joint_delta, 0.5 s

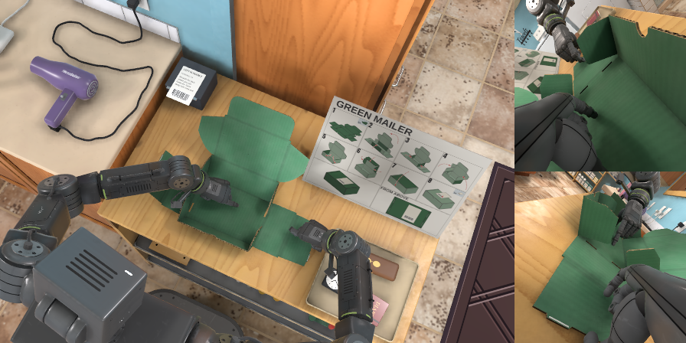R joints 29 51 -50 77 106 -56 -84, 458 -255 782, 3 12 -99, 16 98 12, 31, tips 12 9 91, 13 69 92, 5 36 62, -8 33 56, -18 33 50. L joints 38 27 -66 88 61 -49 -37, 465 10 791, 11 1 -99, -15 99 -1, 63, tips 12 13 102, 13 -89 104, 5 -37 62, -8 -34 55, -18 -33 50. Torso joints 774. Base. Camera 86 -252 2230, 33 13 -94, 41 -91 2

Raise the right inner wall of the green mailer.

R504499498515494502519487t501503499i500500500m500500500r500500499l500500500 L496498497484507506486485t500494501i502514503m500500499l500500499 T499 B500500500
